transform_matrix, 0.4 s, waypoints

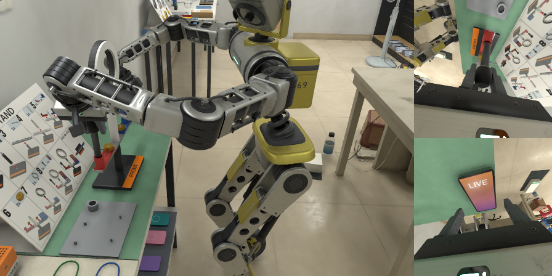R 423 -277 856, -49 7 -87, -15 -99 0, 90. L 514 221 1038, -8 -49 -87, 99 -16 0, 30. Base. Camera 324 1006 1472, -11 -85 -52, -99 12 1
right matrix: 0.857 -0.147 -0.495 0.423 -0.127 -0.989 0.074 -0.277 -0.500 0.000 -0.866 0.856; gripper: 0.090
left matrix: 0.140 0.987 -0.081 0.514 0.855 -0.162 -0.492 0.221 -0.499 -0.001 -0.867 1.038; gripper: 0.030
base: 0.000 0.000 0.000

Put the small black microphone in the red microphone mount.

right matrix: 0.857 -0.147 -0.495 0.424 -0.127 -0.989 0.074 -0.277 -0.500 0.000 -0.866 0.856
left matrix: 0.140 0.987 -0.081 0.513 0.855 -0.162 -0.492 0.221 -0.499 0.000 -0.867 1.028; gripper: 0.000
